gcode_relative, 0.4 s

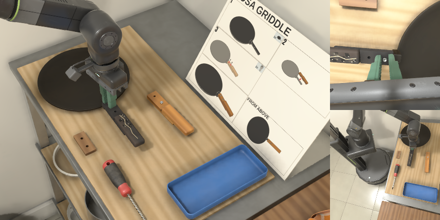R 486 -289 60, 0 0 -100, 29 96 0, 14. Camera -215 -880 996, 58 35 -73, 52 -86 0

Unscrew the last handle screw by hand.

G91 G1 X-0.1 Y-0.5 Z0.4 A0.1 B0.1 C-0.3 S0.0
